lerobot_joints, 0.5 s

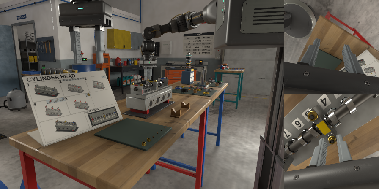R joints 89 60 -104 84 -74 1 152, 505 -512 190, 1 0 -100, 61 79 0, 22. L joints 119 40 -118 124 -71 14 -97, 447 280 335, 0 1 -100, 100 5 0, 48. Torso joints 933. Base. Camera 196 679 343, 28 -94 -21, -96 -28 0
{"right_j1.pos": 89.0, "right_j2.pos": 59.9, "right_j3.pos": -104.5, "right_j4.pos": 83.8, "right_j5.pos": -74.5, "right_j6.pos": 1.0, "right_j7.pos": 152.0, "right_grip.pos": 20, "left_j1.pos": 119.5, "left_j2.pos": 40.2, "left_j3.pos": -118.4, "left_j4.pos": 123.7, "left_j5.pos": -71.0, "left_j6.pos": 13.7, "left_j7.pos": -96.8, "left_grip.pos": 43, "t1.pos": 932.6, "forward.pos": 0.0, "left.pos": 0.0, "turn_left.pos": 0.0}

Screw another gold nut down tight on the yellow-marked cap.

{"right_j1.pos": 93.0, "right_j2.pos": 59.2, "right_j3.pos": -111.4, "right_j4.pos": 84.4, "right_j5.pos": -71.2, "right_j6.pos": 3.4, "right_j7.pos": 98.0, "right_grip.pos": 20, "left_j1.pos": 119.5, "left_j2.pos": 40.2, "left_j3.pos": -118.4, "left_j4.pos": 123.6, "left_j5.pos": -71.0, "left_j6.pos": 13.8, "left_j7.pos": -96.9, "left_grip.pos": 43, "t1.pos": 932.5, "forward.pos": 0.0, "left.pos": 0.0, "turn_left.pos": 0.0}
